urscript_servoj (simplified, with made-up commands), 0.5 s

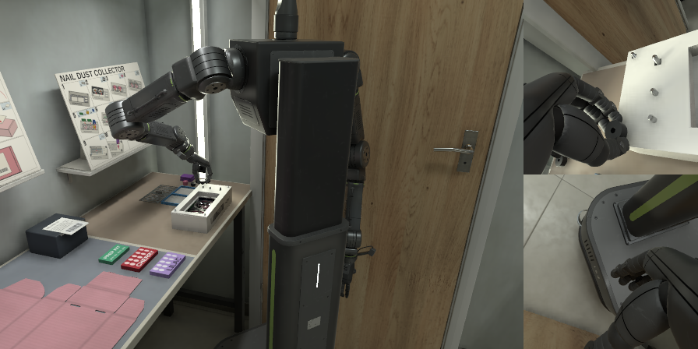R joints 2 22 -119 39 -30 -18 26, 0 -291 511, 28 -49 -82, -41 71 -57, 81, tips 13 -10 103, 18 89 104, 3 90 105, -11 90 102, -24 88 86. L joints 51 43 -86 90 94 -46 -62, 429 115 837, 0 2 -100, 8 100 2, 13, tips 13 -29 104, 20 -56 105, 5 -54 105, -8 -34 49, -18 -33 44. Torso joints 828. Base. Camera -882 587 1400, 81 -46 -36, -48 -88 2
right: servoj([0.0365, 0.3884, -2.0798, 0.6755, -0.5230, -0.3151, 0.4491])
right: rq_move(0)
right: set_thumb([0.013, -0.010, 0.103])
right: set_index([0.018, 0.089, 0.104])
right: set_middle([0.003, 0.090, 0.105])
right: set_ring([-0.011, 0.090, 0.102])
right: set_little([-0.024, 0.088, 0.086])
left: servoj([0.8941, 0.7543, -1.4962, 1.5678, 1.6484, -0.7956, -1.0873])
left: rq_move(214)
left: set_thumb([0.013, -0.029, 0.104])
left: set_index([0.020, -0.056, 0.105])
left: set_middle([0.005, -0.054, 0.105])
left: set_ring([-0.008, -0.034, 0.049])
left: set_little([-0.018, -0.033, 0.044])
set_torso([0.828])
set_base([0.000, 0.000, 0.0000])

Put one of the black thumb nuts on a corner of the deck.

right: servoj([0.0307, 0.3834, -2.0735, 0.6628, -0.5363, -0.3109, 0.4579])
left: servoj([1.0822, 0.4594, -1.6790, 1.1842, 1.9093, -1.3496, -2.0339])
left: rq_move(255)
left: set_thumb([0.014, -0.041, 0.100])
left: set_index([0.020, -0.050, 0.103])
left: set_middle([0.005, -0.047, 0.102])
left: set_ring([-0.009, -0.036, 0.047])
left: set_little([-0.018, -0.035, 0.043])
set_torso([0.829])
set_base([0.000, 0.000, 0.0004])
